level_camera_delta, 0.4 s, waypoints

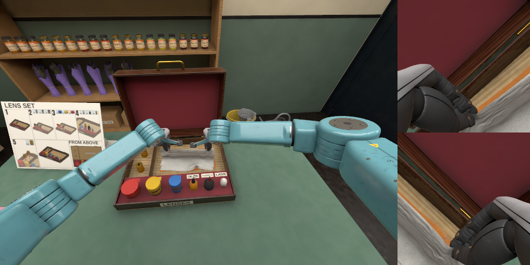R 42 503 457, 0 100 4, -8 -4 100, 0, tips 14 41 122, 22 50 125, 8 52 127. L -141 502 454, -1 100 4, 8 4 -100, 0, tips 13 -43 123, 22 -51 126, 4 -55 123. Base. Head -5 42. Camera 595, 0 67 74, 100 0 0

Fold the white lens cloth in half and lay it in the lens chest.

R502474476497500500500t504524489i496481491m497487493 L502474475499500500500t505473487i497522489m500503498 B500500500 E501500
